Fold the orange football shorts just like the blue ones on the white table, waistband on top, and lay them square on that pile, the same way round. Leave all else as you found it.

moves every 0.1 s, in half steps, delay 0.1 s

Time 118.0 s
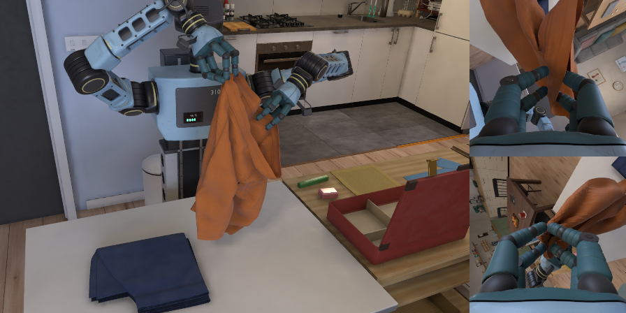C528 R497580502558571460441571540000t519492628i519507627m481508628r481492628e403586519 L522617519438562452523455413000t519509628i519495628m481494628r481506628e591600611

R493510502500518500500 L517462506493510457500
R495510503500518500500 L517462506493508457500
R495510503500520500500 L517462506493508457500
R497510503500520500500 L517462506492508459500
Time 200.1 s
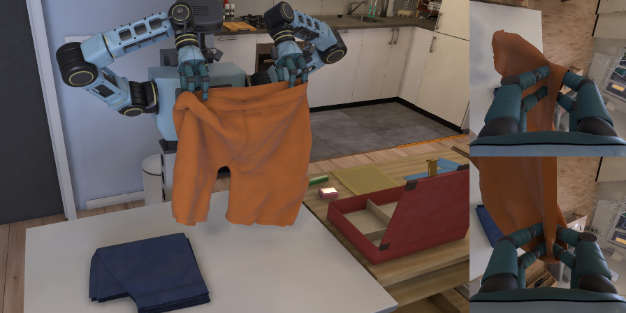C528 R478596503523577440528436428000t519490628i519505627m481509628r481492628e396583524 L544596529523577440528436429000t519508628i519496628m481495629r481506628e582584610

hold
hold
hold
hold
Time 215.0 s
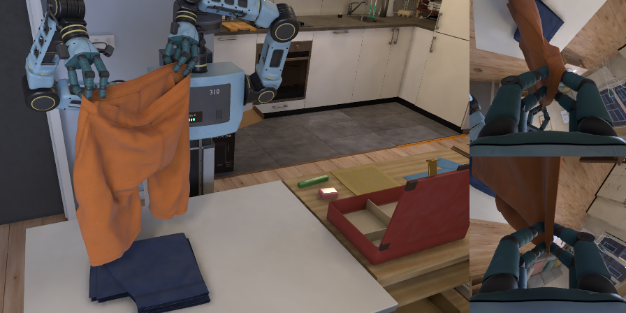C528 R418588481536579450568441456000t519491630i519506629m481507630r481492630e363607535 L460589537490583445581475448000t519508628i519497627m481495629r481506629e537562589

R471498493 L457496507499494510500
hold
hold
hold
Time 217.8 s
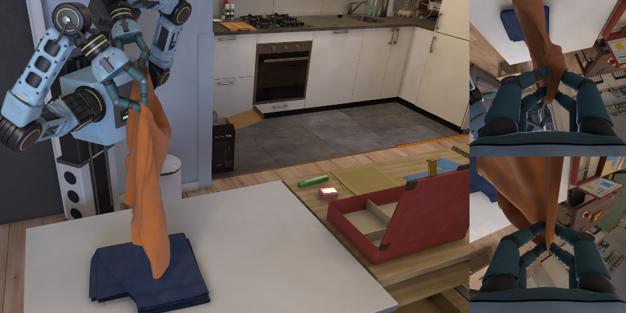C528 R449588473561579495577442527000t520491630i519506629m481506629r481492630e374608473 L431589541533582453593480531000t519508628i519496628m481495629r481506629e445562634

B487482532
B491487522
B495493512
Lm500534473
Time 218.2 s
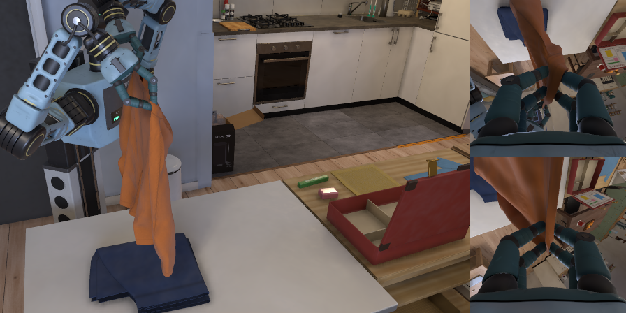C528 R453588475561579501574442535000t520491630i519506629m481506629r481492630e378608467 L428589540538582457589480540000t519508628i519496628m481495629r481506629e433562635

hold
hold
hold
hold
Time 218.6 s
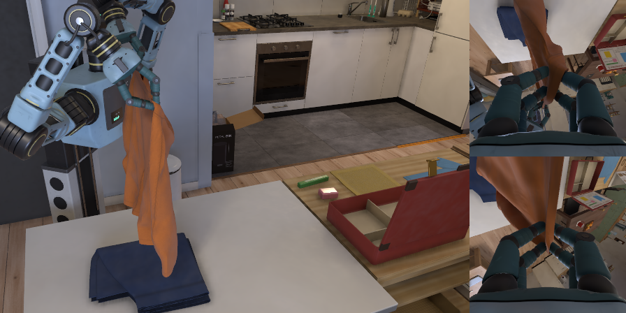C528 R454588476561579501574443535000t520491630i519506629m481506629r481492630e379608467 L429589541538582457589480541000t519508628i519496628m481495629r481506629e432562635

R496498501 L496498501
hold
hold
hold
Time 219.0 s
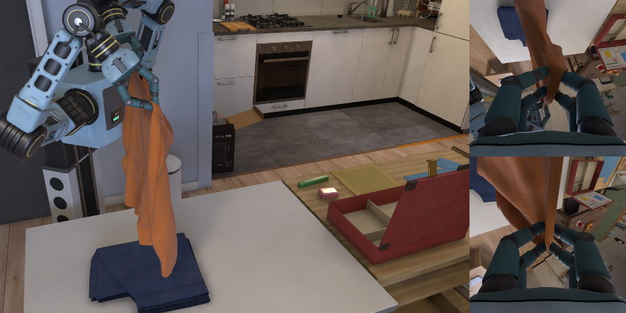C528 R453588475561579501574442535000t520491630i519506629m481506629r481492630e379608467 L428589540538582457589480541000t519508628i519496628m481495629r481506629e432562634

hold
hold
hold
L499498506
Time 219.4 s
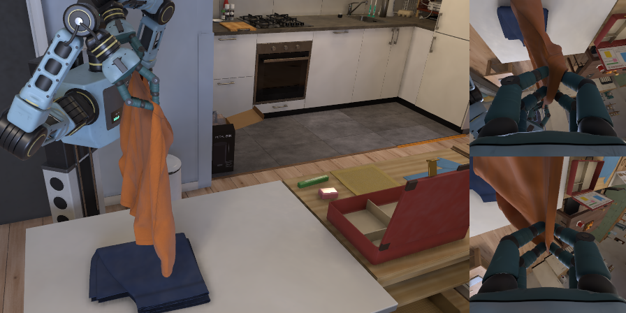C528 R453588475561579501574443535000t520491630i519506629m481506629r481492630e379608467 L428589540538582457589480541000t519508628i519496628m481495629r481506629e432562634

hold
hold
hold
hold
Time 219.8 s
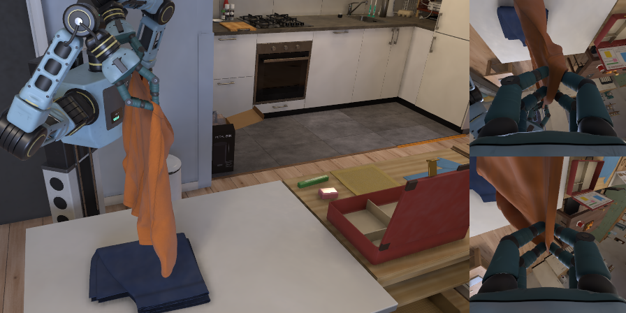C528 R453588475561579501574443535000t520491630i519506629m481506629r481492630e379608467 L428589540538582457589480541000t519508628i519496628m481495629r481506629e432562634

hold
hold
hold
hold
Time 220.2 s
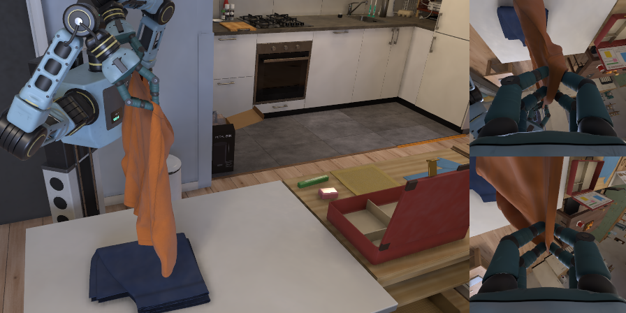C528 R453588475561579501574443535000t520491630i519506629m481506629r481492630e379608467 L428589540538582457589480541000t519508628i519496628m481495629r481506629e432562634

hold
hold
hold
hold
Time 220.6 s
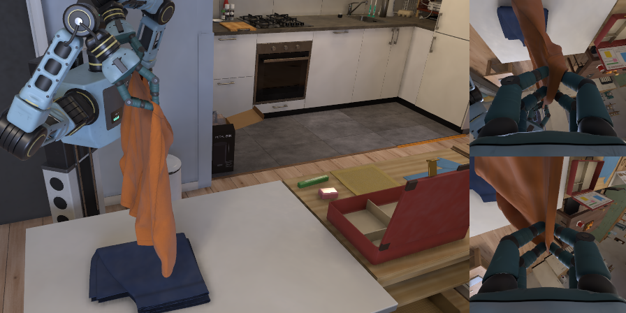C528 R453588475561579501574443535000t520491630i519506629m481506629r481492630e379608467 L428589540538582457589480541000t519508628i519496628m481495629r481506629e432562634

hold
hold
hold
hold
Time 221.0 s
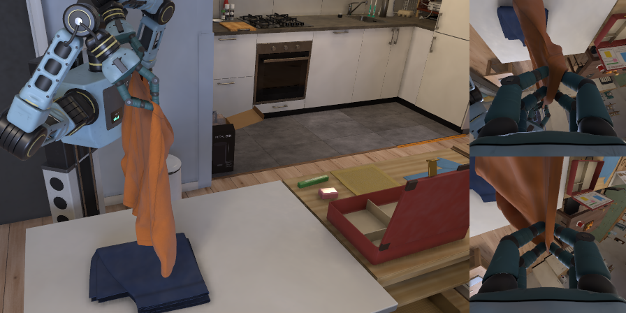C528 R453588475561579501574443535000t520491630i519506629m481506629r481492630e379608467 L428589540538582457589480541000t519508628i519496628m481495629r481506629e432562634

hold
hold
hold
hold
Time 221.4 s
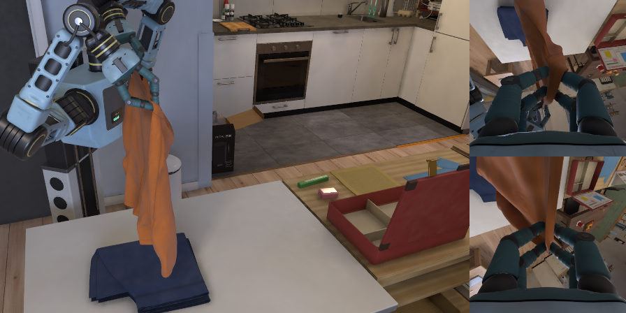C528 R453588475561579501574443535000t520491630i519506629m481506629r481492630e379608467 L428589540538582457589480541000t519508628i519496628m481495629r481506629e432562634

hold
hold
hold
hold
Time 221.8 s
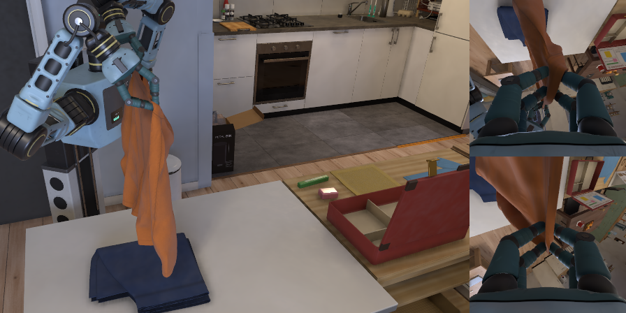C528 R453588475561579501574443535000t520491630i519506629m481506629r481492630e379608467 L428589540538582457589480541000t519508628i519496628m481495629r481506629e432562634

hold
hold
R496512501500502502500 L499512504500500500500
R494526499 L500528502501502502500
R493540496501502504500 L500542500
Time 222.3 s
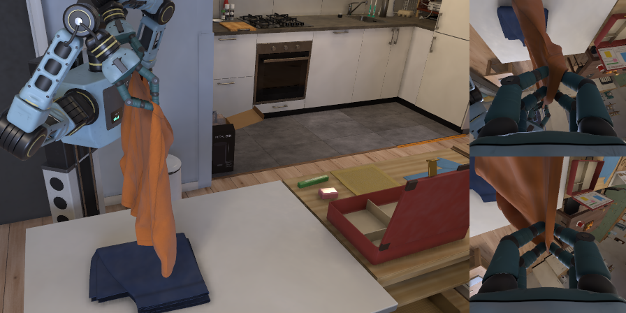C528 R453588475561579501574443535000t520491630i519506629m481506629r481492630e378608467 L428589540538582457589480541000t519508628i519496628m481495629r481506629e432562634

R495546495 L502548499503504503500
R497548495501502504500 L502550500
R497548497501502504500 L502552500503504503500e525514492
R498550500503502505500 L501552502e534520488
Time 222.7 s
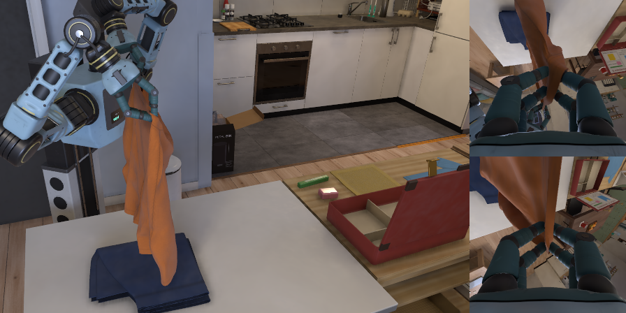C528 R453596474559581501575444534000t520491630i519506629m481506629r481492630e375612466 L429597539536583458590481539000t519508628i519496628m481495629r481506629e434563634

R500552502503502505500 L501554504503504503500e535520486
R505552505503502505500 L505554505505502503500
R509554506503502505500 L511554507
R520556511502500507500 L520556511508500502500
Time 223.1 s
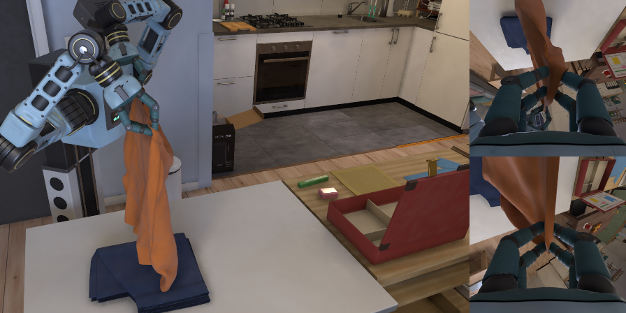C528 R453604473557582502577446533000t520491630i519506629m481506629r481492630e371616466 L429605539534585459591482537000t519508628i519496628m481495629r481506629e439566632

R529556514 L531556516508500502500
R543556519502498507500 L543556519508500502500
R552558522 L552556524508500502500
R561560526502500507500 L561558526508498502500
